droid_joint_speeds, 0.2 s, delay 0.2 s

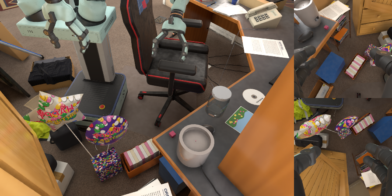R joints -49 56 5 67 -43 88 -56, 481 259 337, 0 0 -100, 0 100 0, 94, tips 0 -59 177, 15 57 178, -15 57 178. L joints 41 22 -49 119 56 75 -87, 321 650 218, 72 -9 -69, -18 -98 -7, 114, tips 0 69 177, 15 -68 178, -15 -68 178. Torso joints 533. Camera 1096 691 780, -65 -12 -75, -18 98 -1

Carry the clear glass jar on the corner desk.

[0.00, -0.01, 0.00, 0.01, 0.00, 0.00, 0.00, 0.38, 0.000, 0.000, 0.000, 0.000, 0.000, 0.000, 0.000, 0.000, 0.000, 0.45, 0.49, 0.39, -0.20, 0.65, 0.58, -0.50, 0.25, 0.000, 0.000, 0.000, 0.000, 0.000, 0.000, 0.000, 0.000, 0.000, 0.000]
